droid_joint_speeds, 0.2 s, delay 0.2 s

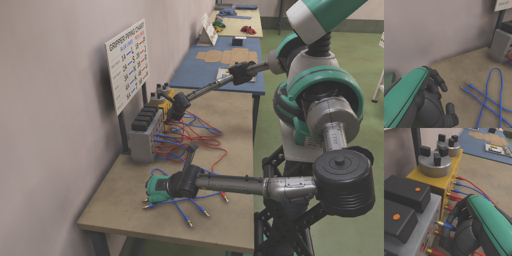R joints 58 31 -76 82 23 -96 150, 573 -212 103, 46 4 -89, -1 -100 -5, 1, tips 20 34 108, 18 56 109, 7 45 63, -10 43 56, -22 42 51. L joints 70 92 -91 111 107 -27 11, 433 323 180, -1 -50 -87, -100 3 -1, 13, tips 18 -27 106, 17 -67 108, 6 -43 74, -10 -40 66, -22 -39 59. Torso joints 390. Base. Camera 232 952 818, 16 -84 -53, -98 -18 0

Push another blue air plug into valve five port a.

[0.04, -0.10, 0.02, -0.18, 0.02, 0.00, -0.03, 1.00, 0.000, 0.000, 0.000, 0.000, 0.000, 0.000, 0.000, 0.000, 0.000, 0.000, 0.000, 0.000, 0.000, 0.000, 0.000, 0.00, -0.01, 0.00, -0.02, 0.01, 0.00, -0.01, 0.86, 0.000, 0.000, 0.000, 0.000, 0.000, 0.000, 0.000, 0.000, 0.000, 0.000, 0.000, 0.000, 0.000, 0.000, 0.000, 0.000, 0.000, 0.000, 0.00]
